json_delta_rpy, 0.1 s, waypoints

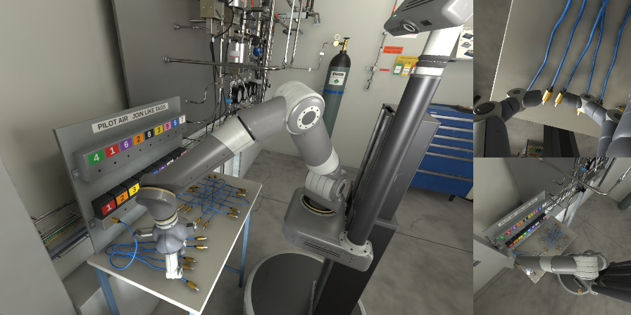R 414 402 759, -9 -12 -99, 48 -87 7, 30, tips 0 -28 158, 30 124 157, 0 26 160, -30 125 157. Camera 97 750 1353, 36 -82 -45, -90 -43 6

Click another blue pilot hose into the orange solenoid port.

{"arm": {"position": {"x": 1.3, "y": -0.4, "z": -13.2}, "rotation": {"roll": -0.2, "pitch": 0.0, "yaw": 0.5}, "grip": 0.16, "thumb": {"thumb_x": 0.0, "thumb_y": 1.2, "thumb_z": 0.0}, "index": {"index_x": 0.0, "index_y": 0.1, "index_z": -0.1}, "middle": {"middle_x": 0.0, "middle_y": -5.0, "middle_z": 0.0}, "ring": {"ring_x": 0.0, "ring_y": 0.0, "ring_z": 0.1}}}
